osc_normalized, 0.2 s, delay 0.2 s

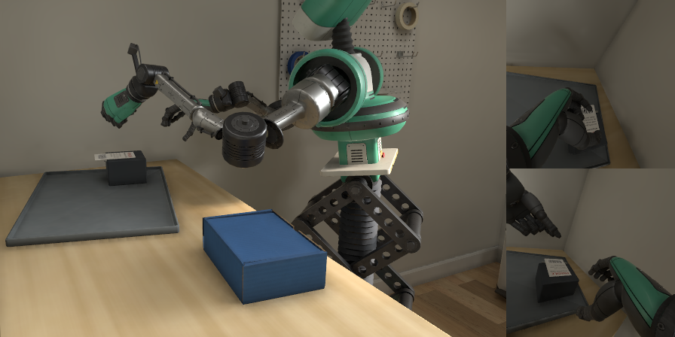R 525 135 154, 46 30 -83, 88 -7 46, 68, tips 15 5 125, 21 88 126, 4 88 125, -13 89 121, -27 91 109. L 618 279 212, 39 -75 -54, -74 -60 29, 27, tips 15 -19 124, 16 -78 125, 6 -43 74, -10 -40 66, -21 -39 60. Base. Camera -204 1438 430, 33 -91 -26, -94 -35 1

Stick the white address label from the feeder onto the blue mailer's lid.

[0.000, 0.000, 0.000, 0.000, 0.000, 0.000, -0.41, 0.000, 0.000, 0.000, 0.000, 0.000, 0.000, 0.000, 0.000, 0.000, 0.000, 0.000, 0.000, 0.000, 0.000, 0.000, 0.143, 0.068, -0.169, -0.024, 0.141, -0.030, 0.58, 0.000, -0.007, 0.000, -0.006, 0.002, 0.001, 0.000, 0.000, 0.000, 0.000, 0.000, 0.000, -0.002, 0.000, -0.006, 0.000, 0.000, 0.000]
